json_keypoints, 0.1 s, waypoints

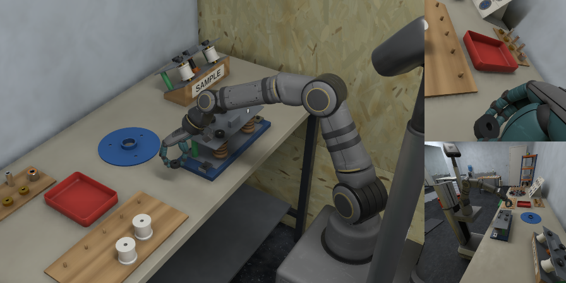R 564 85 83, -5 8 -100, 83 56 0, 22, tips 11 22 104, 20 58 105, 5 56 105. Base. Camera -183 925 1012, 47 -64 -61, -82 -58 -2
{"arm": {"points": [569.7, 76.1, 202.6, 546.8, 73.4, 83.0, 581.3, 96.9, 83.2], "thumb": [11.4, 22.4, 104.0], "index": [20.3, 57.8, 105.1], "middle": [4.7, 55.6, 104.8]}, "base": [0.0, 0.0, 0.000]}

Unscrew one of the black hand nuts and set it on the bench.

{"arm": {"points": [573.6, 106.3, 138.6, 556.5, 110.0, 19.1, 579.5, 124.1, 19.3], "thumb": [14.6, 45.2, 96.1], "index": [18.8, 46.1, 102.2], "middle": [4.6, 44.7, 100.9]}, "base": [0.0, 0.2, 0.000]}
